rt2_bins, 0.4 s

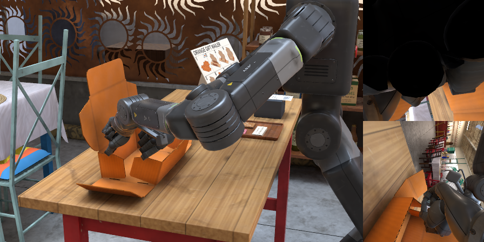R 418 223 86, 71 -6 -70, 9 100 1, 0, tips 17 41 106, 20 50 107, 7 45 63, -10 43 56, -22 42 51. L 528 218 80, 61 9 -78, -16 99 0, 0, tips 17 -41 107, 19 -50 108, 7 -45 63, -10 -43 57, -22 -42 52. Base. Camera -70 1402 574, 29 -91 -29, -95 -31 0

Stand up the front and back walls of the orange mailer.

0 100 128 130 128 128 128 254 128 128 128 128 128 128 128 128 128 128 128 128 128 128 128 121 128 123 128 128 128 255 128 128 128 128 128 127 128 128 128 127 128 127 128 128 128 128 128 128
